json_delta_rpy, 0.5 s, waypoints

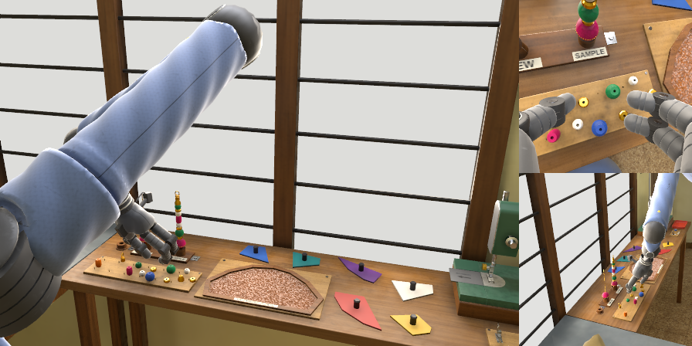R 664 -153 865, 35 -28 -90, -33 -93 16, 60, tips 0 -49 176, 15 33 162, -15 34 162. Camera -345 -691 1493, 91 24 -33, 25 -97 1

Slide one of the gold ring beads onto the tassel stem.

{"arm": {"position": {"x": -15.5, "y": -22.4, "z": -8.6}, "rotation": {"roll": -0.6, "pitch": 0.5, "yaw": -7.0}, "grip": 0.18, "thumb": {"thumb_x": 0.0, "thumb_y": 19.7, "thumb_z": -16.4}, "index": {"index_x": 0.0, "index_y": -13.1, "index_z": -1.6}, "middle": {"middle_x": 0.0, "middle_y": -13.5, "middle_z": -1.8}}}
